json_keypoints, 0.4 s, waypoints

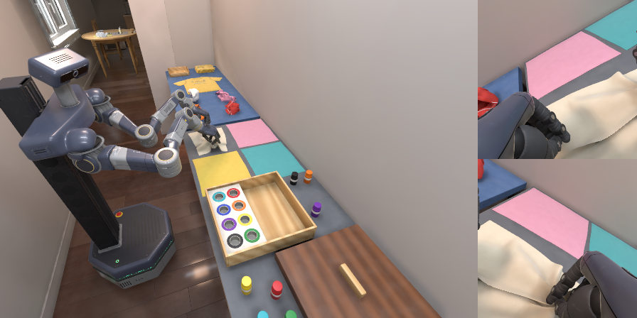R 597 -24 51, 4 17 -99, 100 -5 3, 0, tips 8 46 118, 20 43 123, 4 66 124, -12 53 121, -28 89 109. L 606 131 48, 4 -20 -98, -100 4 -5, 0, tips 11 -48 119, 24 -46 124, 2 -54 126, -13 -53 122, -28 -56 110. Base. Camera 373 -1054 750, 28 73 -63, 93 -36 -1
{"right": {"points": [592.1, -43.9, 169.0, 587.0, -23.3, 50.4, 606.9, -24.4, 51.1], "thumb": [7.7, 46.1, 118.4], "index": [19.7, 43.3, 123.0], "middle": [3.9, 66.0, 123.7], "ring": [-12.0, 53.0, 120.8], "little": [-27.9, 89.3, 109.2]}, "left": {"points": [601.4, 154.9, 165.5, 596.1, 131.9, 47.4, 616.1, 131.1, 48.3], "thumb": [11.4, -48.2, 118.9], "index": [23.6, -45.8, 123.8], "middle": [1.7, -53.6, 126.0], "ring": [-12.6, -52.9, 121.7], "little": [-28.2, -55.7, 109.7]}, "base": [0.0, 0.0, 0.000]}

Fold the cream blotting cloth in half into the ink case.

{"right": {"points": [590.0, -44.0, 168.4, 586.9, -23.4, 49.8, 606.8, -24.5, 50.7], "thumb": [15.9, 45.4, 119.5], "index": [20.0, 37.5, 120.1], "middle": [3.9, 65.3, 124.0], "ring": [-12.1, 53.1, 120.9], "little": [-27.1, 88.8, 109.6]}, "left": {"points": [603.8, 150.3, 153.4, 576.0, 127.5, 34.4, 640.7, 125.1, 37.4], "thumb": [11.8, -16.0, 122.9], "index": [23.9, -76.9, 126.4], "middle": [3.7, -76.4, 125.9], "ring": [-12.4, -75.6, 122.0], "little": [-27.4, -77.4, 109.5]}}
